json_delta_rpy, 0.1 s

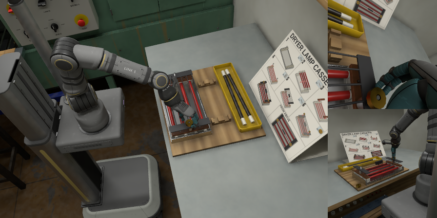R 462 -124 103, -2 1 -100, 76 -65 -2, 35, tips 13 15 104, 20 63 105, 5 64 106. Base. Camera 438 -778 1009, -6 63 -78, 99 -8 -13

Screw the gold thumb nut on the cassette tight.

{"arm": {"position": {"x": 0.4, "y": 0.1, "z": -0.3}, "rotation": {"roll": 0.0, "pitch": -0.1, "yaw": 10.0}}}
